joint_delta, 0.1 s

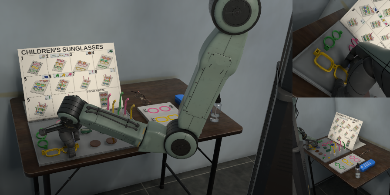R joints -14 8 99 -36 -92 52, 572 3 4, -10 -10 -99, 69 -73 0, 21, tips 22 28 129, 23 84 130, 8 53 89, -13 48 79. Torso joints 574. Base. Camera 8 897 722, 27 -86 -43, -94 -33 6

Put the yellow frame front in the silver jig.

R500501509502490493496t501502499i501496500m500500496r500500497 B500500500
